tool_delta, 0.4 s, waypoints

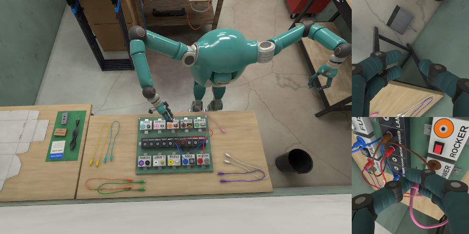R -38 969 376, 48 79 -39, -5 47 88, 0, tips 0 -6 143, 12 1 144, -12 16 147. L 856 888 559, 0 94 -33, 54 -28 -79, 21, tips 0 19 146, 12 -18 147, -12 -18 147. Base. Camera 1951, -1 93 38, 100 1 0

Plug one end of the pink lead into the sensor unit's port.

R595522478499506548501t500506497i500497499m500489496 L500500500500500500501t500500500i500500500m500500501 B500500500
